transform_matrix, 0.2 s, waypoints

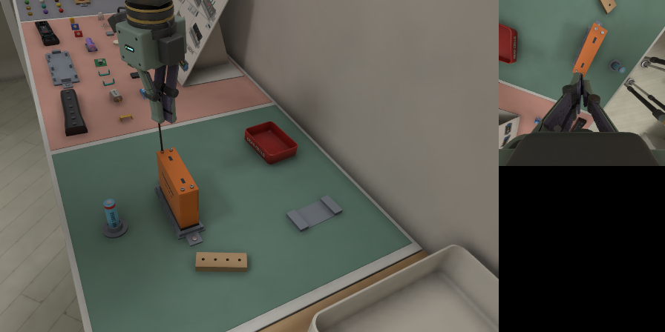R 644 52 194, 1 -2 -100, -91 -42 -1, 2. Base. Camera 499 -463 551, 40 63 -66, 88 -47 9
matrix: 0.420 -0.907 0.015 0.644 -0.907 -0.421 -0.019 0.052 0.023 -0.005 -1.000 0.194; gripper: 0.002
base: 0.000 0.000 0.000

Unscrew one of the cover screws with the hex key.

matrix: 0.065 -0.998 0.005 0.642 -0.998 -0.065 -0.009 0.051 0.010 -0.004 -1.000 0.201; gripper: 0.000
